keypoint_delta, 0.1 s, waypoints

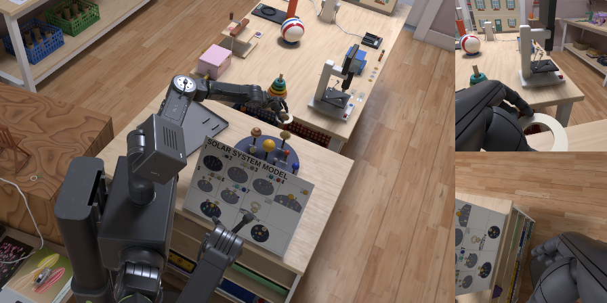R 88 986 613, -27 47 84, 53 80 -28, 81, tips 13 -10 103, 18 89 104, 3 90 105, -11 90 102, -24 88 86. L 357 1260 1362, 60 77 -23, -36 0 -93, 37, tips 13 -4 105, 13 -68 105, 6 -38 53, -9 -36 47, -19 -35 43. Base. Camera 1444, 7 74 67, 100 -10 0

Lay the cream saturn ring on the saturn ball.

R498499501502502499503501497t500500500i500500500m500500500r500500500l500500500 L519539477506499514495499486t500479498i502521496m500500500r500500500l500500500 B500500500
